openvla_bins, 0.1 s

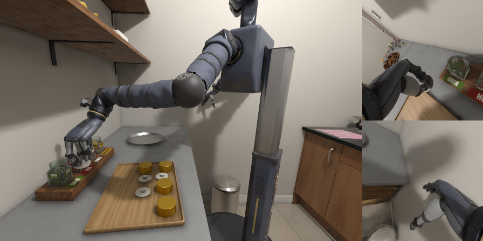R 232 -129 1392, -3 98 22, -78 -16 61, 96, tips 15 -12 123, 21 106 124, 4 106 125, -13 107 122, -28 104 102. L -325 125 529, -2 98 22, 44 -19 88, 8, tips 16 -35 125, 24 -57 125, 6 -59 126, -9 -41 57, -21 -40 52. Base. Camera 395, 2 -98 -22

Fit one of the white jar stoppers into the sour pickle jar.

128 128 128 128 128 128 255 128 128 128 128 128 128 128 128 128 128 128 128 128 128 128 112 124 132 128 132 128 0 128 126 127 128 128 128 128 128 128 128 128 128 128 128 128 128 128 128
